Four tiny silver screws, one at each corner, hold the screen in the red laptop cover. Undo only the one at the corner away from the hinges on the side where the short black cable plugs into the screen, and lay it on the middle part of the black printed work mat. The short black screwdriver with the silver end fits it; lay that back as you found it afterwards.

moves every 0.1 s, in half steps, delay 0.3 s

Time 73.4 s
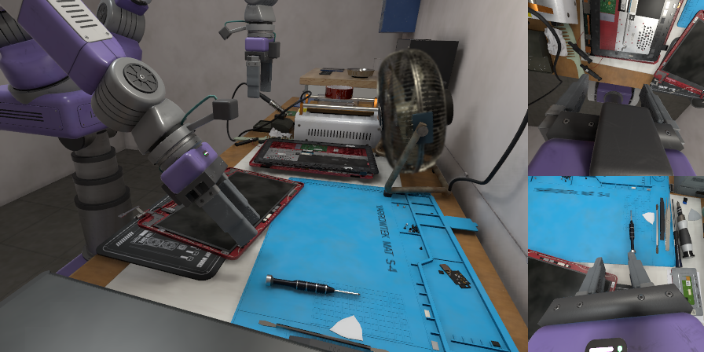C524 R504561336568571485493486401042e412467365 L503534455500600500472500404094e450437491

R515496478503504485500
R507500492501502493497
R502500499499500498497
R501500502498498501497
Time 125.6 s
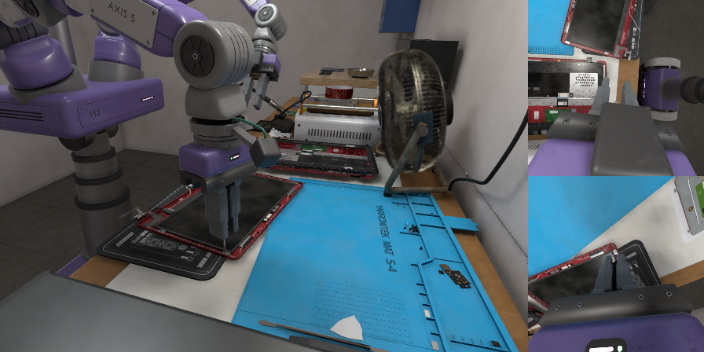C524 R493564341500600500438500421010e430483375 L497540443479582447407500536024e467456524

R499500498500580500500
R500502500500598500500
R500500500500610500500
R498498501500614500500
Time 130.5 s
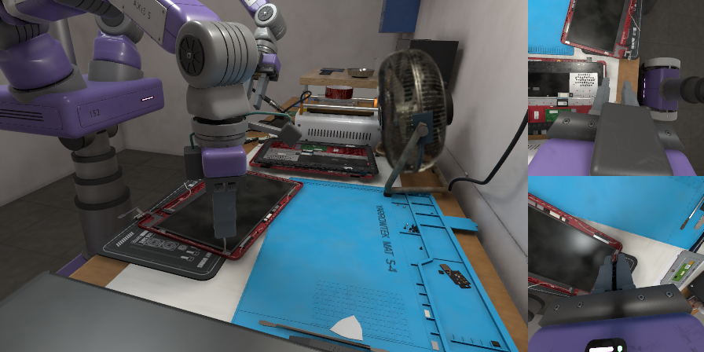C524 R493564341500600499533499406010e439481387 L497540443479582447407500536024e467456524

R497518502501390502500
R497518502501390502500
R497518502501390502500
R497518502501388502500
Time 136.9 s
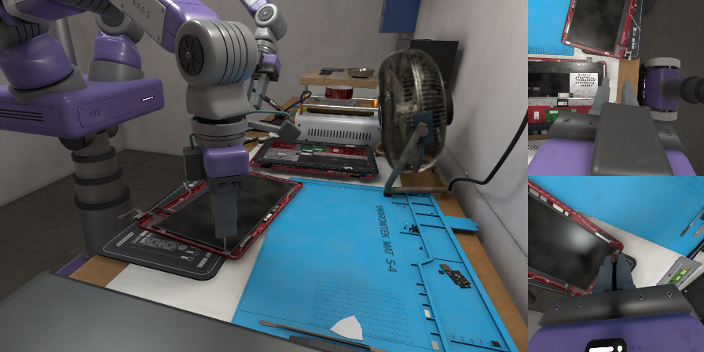C524 R493563341500600500533500406010e438480387 L497540443479582447407500536024e467456524

R498502501
R498500501
hold
hold
hold
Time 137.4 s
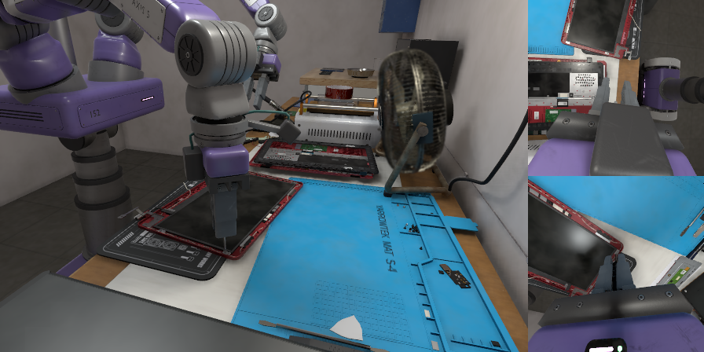C524 R493563341500600500533500406010e438480387 L497540443479582447407500536024e467456524

hold
hold
R500502500
R500504500
R500508500
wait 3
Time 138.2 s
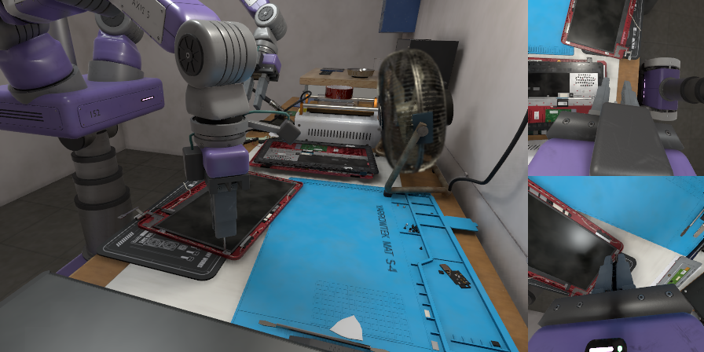C524 R493564341500600500533500406010e438480387 L497540443479582447407500536024e467456524

R499512498
R499516498500498500500
R499516498500486500500
R499518498501470502500
R497518499501446502500
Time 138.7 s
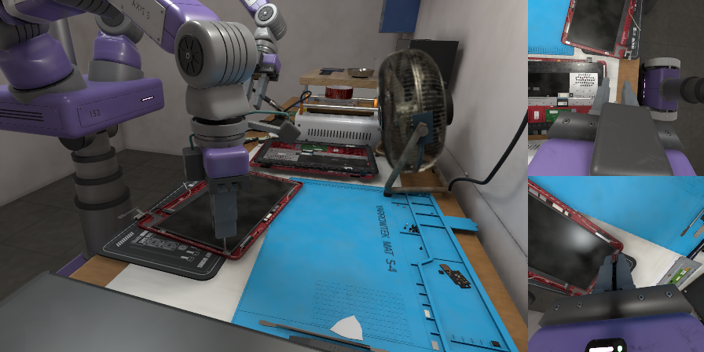C524 R493564341500600500533500406010e438481386 L497540443479582447407500536024e467456524

R498518501500426500500
R498518501500408500500
R498518501501396502500
R498518501501392502500
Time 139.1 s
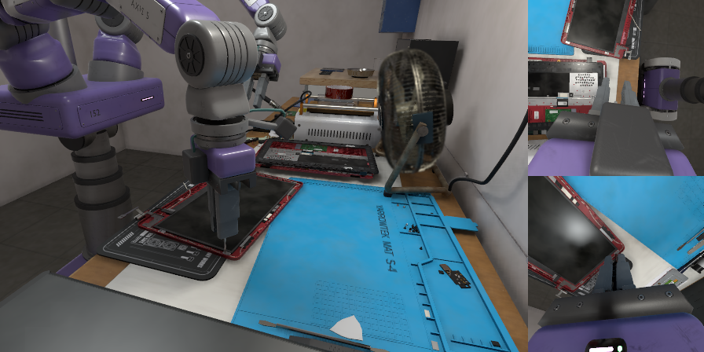C524 R493564341501600500559499419010e438481386 L497540443479582447407500536024e467456524

R497518499501392502500
R497518499501392502500
R497518499501390502500
R497518499501390502500
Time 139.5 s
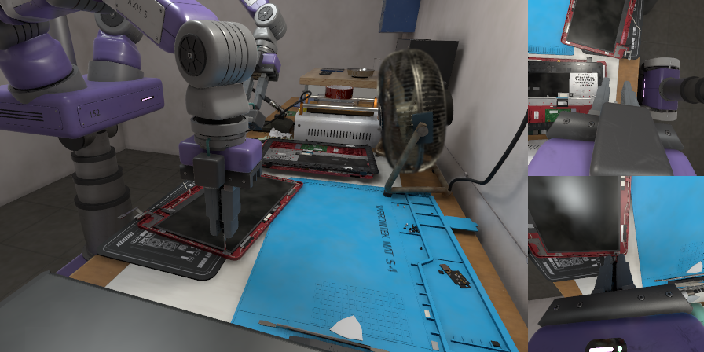C524 R493564341500600500598500482010e437481384 L497540443479582447407500536024e467456524

R497518499500392500500
R497518499500392500500
R498518501501390502500
R498518501501390502500
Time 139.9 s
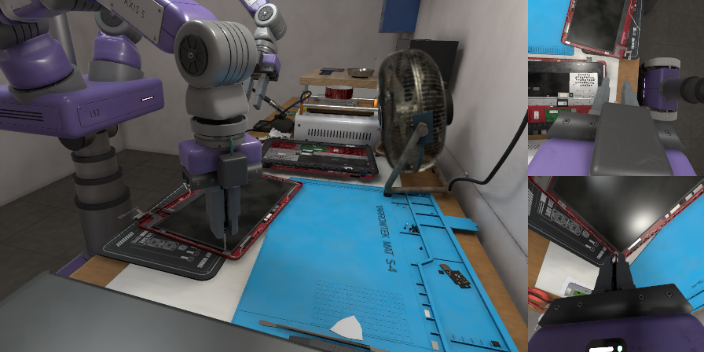C524 R493563341500600500582500558010e436481382 L497540443479582447407500536024e467456524

R498518501501390502500
R498518501501392502500
R498518501501392502500
R498518501501390502500
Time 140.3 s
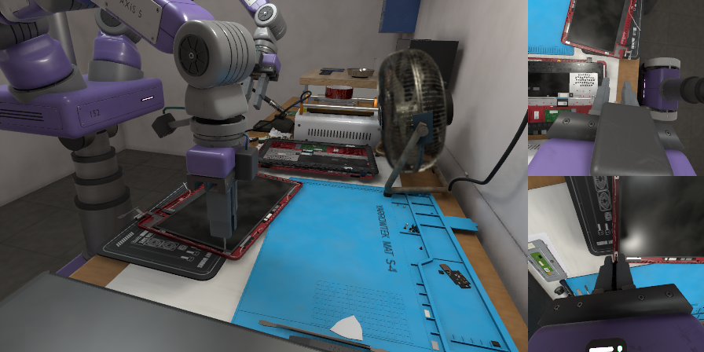C524 R493563341500600500515500599010e434480381 L497540443479582447407500536024e467456524

R498518501501390502500
R498518501503392501500
R498518501503392501500
R498518501500390500500
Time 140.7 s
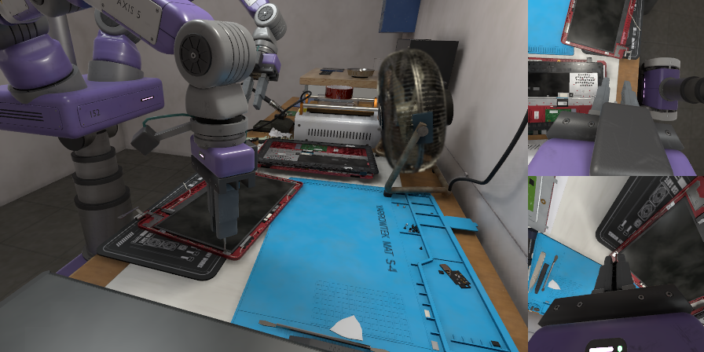C524 R493563341500600499440501580010e433481379 L497540443479582447407500536024e467456524

R498518501500390500500
R498518501501392502500
R498518501501394502500
R498518501501402502500
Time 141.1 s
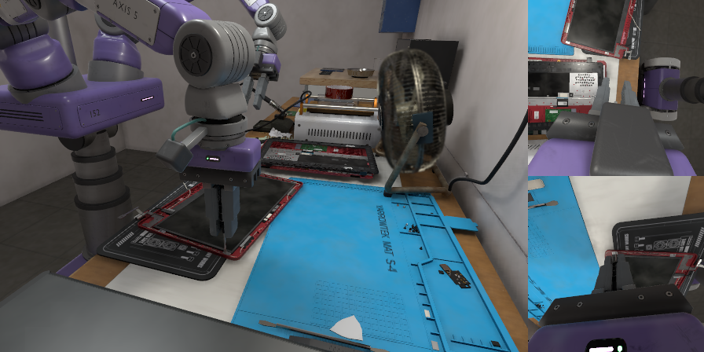C524 R493563341501600499401501512010e432482377 L497540443479582447407500536024e467456524

R498518501501414502500
R498518501501436502500
R498518501501458502500
R498518501501478502500
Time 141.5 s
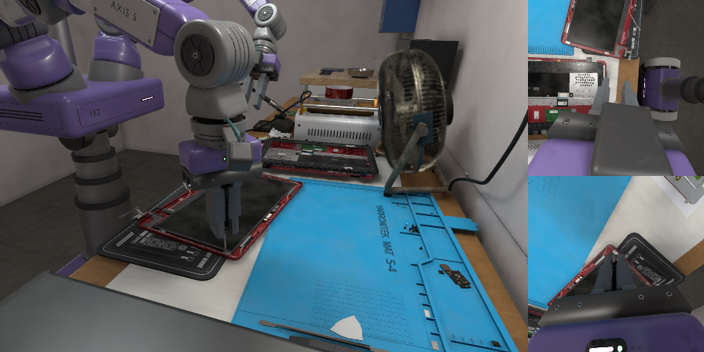C524 R493563341500600499419500442010e431483376 L497540443479582447407500536024e467456524

hold
hold
hold
R498512501
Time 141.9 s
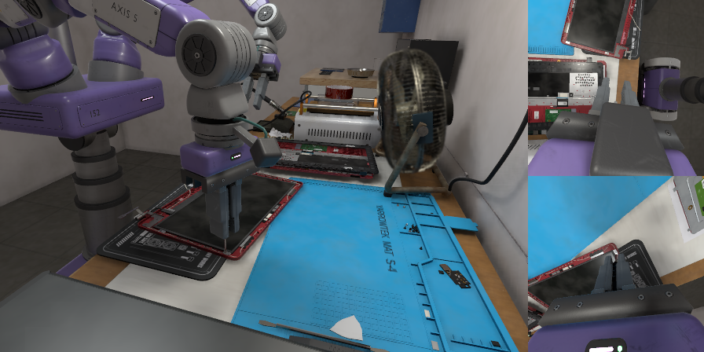C524 R493563341500600499437500422010e431484376 L497540443479582447407500536024e467456524

R498504501
R498502501
R498498501
R498492501
R499488498
hold
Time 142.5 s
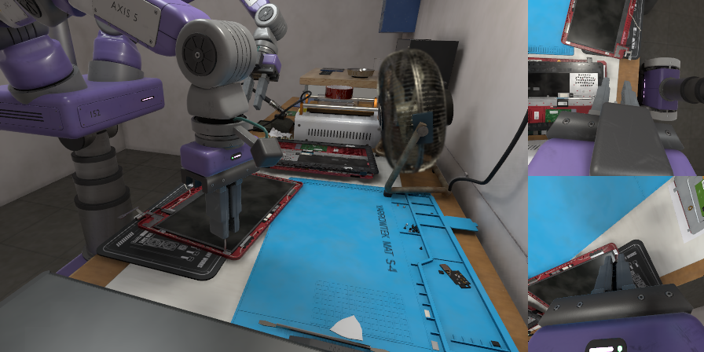C524 R493563341500600500437500422010e430483376 L497540443479582447407500536024e467456524

R500496500
hold
hold
hold
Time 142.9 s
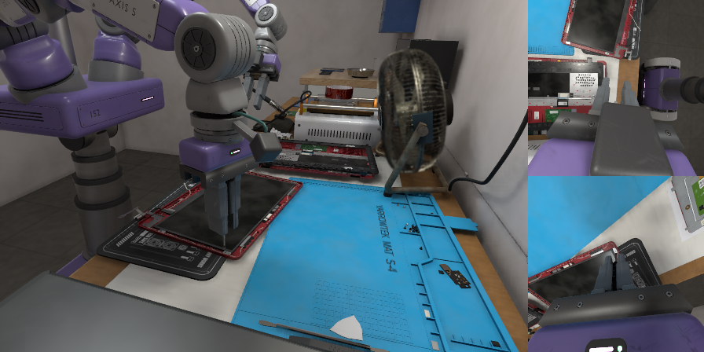C524 R493562341500600500437500422010e430482376 L497540443479582447407500536024e467456524

hold
hold
hold
hold
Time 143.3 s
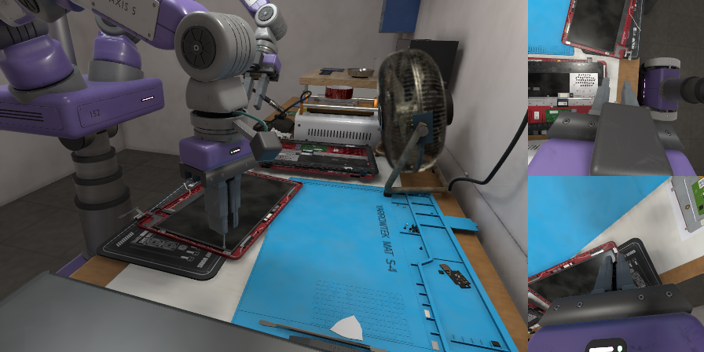C524 R493562341500600500437500422010e430482376 L497540443479582447407500536024e467456524

hold
hold
hold
hold
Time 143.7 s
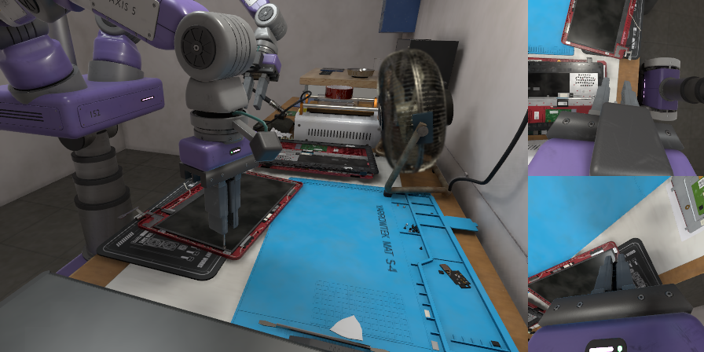C524 R493562341500600500437500422010e430482376 L497540443479582447407500536024e467456524

hold
hold
hold
R501496502502504499500
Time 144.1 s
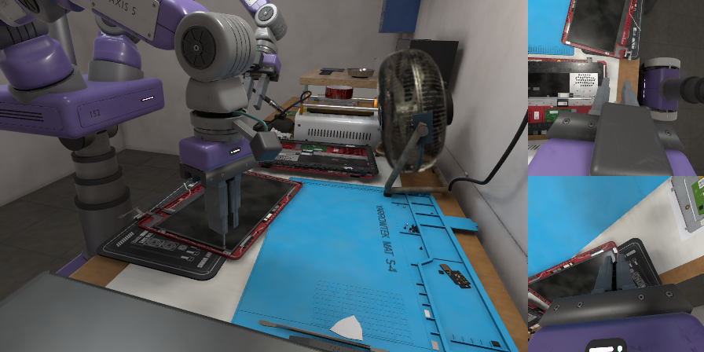C524 R493562341500600500437500422010e430482376 L497540443479582447407500536024e467456524

R502492503502510499500
R501488506503518498500
R501484513506528499500
R499482519508540498500
